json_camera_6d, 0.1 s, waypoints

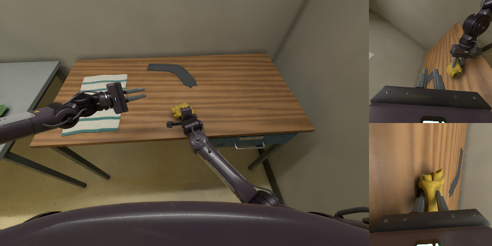R -3 -50 810, -17 -34 93, -14 -92 -36, 27. L -174 -124 621, 85 -30 43, 12 92 38, 14. Base. Head 0 56. Camera 1477, 0 -56 -83
{"right": {"position": [-0.003, -0.050, 0.810], "rotation": [-0.977, 0.185, -0.107, -0.136, -0.923, -0.360], "gripper": 0.027}, "left": {"position": [-0.174, -0.124, 0.621], "rotation": [0.509, 0.269, -0.817, 0.125, 0.917, 0.380], "gripper": 0.014}, "base": [0.000, 0.000, 0.000], "head": [0.002, 0.977]}

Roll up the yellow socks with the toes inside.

{"right": {"position": [-0.003, -0.051, 0.810], "rotation": [-0.977, 0.186, -0.108, -0.137, -0.925, -0.355], "gripper": 0.034}, "left": {"position": [-0.173, -0.124, 0.622], "rotation": [0.509, 0.269, -0.818, 0.125, 0.917, 0.380], "gripper": 0.015}, "base": [-0.001, 0.000, 0.001], "head": [0.004, 0.978]}
